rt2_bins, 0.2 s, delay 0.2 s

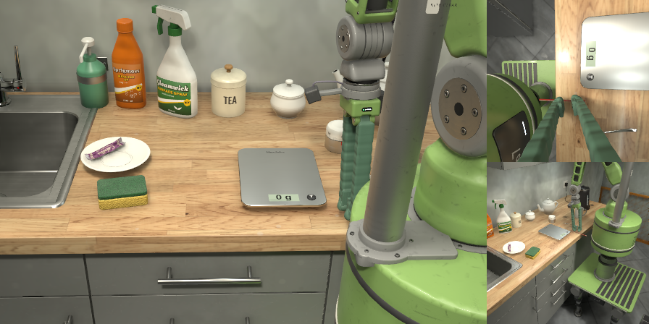R 320 95 37, -15 -2 -99, 98 14 -15, 19. Camera -600 359 707, 85 -5 -53, -4 -100 2

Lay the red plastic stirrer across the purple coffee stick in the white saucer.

0 119 129 128 126 135 180 221
